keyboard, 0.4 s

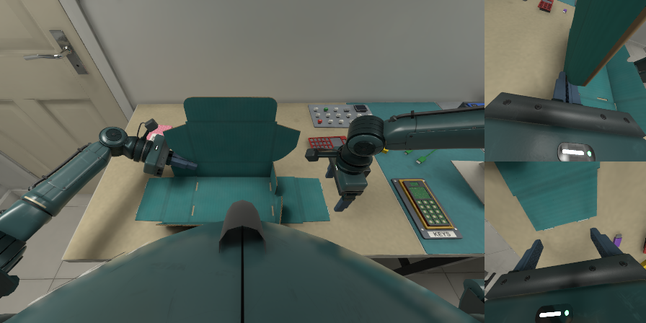R 250 482 277, 7 100 1, 3 -1 100, 92. L -144 475 359, 90 44 -2, 0 -5 -100, 2. Base. Head 0 52. Camera 536, 0 79 62, 100 0 0

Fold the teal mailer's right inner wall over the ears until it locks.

R> d5 f34 w1 l3 z17 L> x2
